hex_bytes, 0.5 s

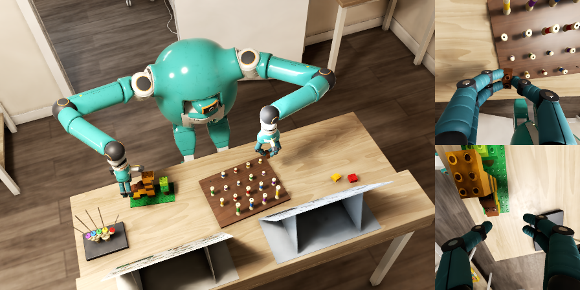R -444 1449 919, 0 100 -1, 9 -1 -100, 52, tips 0 -35 145, 12 34 146, -12 34 146. L 117 1448 1061, -1 100 0, -98 -1 -21, 9, tips 0 13 144, 12 -13 146, -12 -13 146. Base. Camera 2362, -5 79 61, 100 6 0

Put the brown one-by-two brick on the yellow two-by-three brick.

800800800800800800957800800800800800800800800800800800800800800800FFF8008008008008008008008008007BD642713
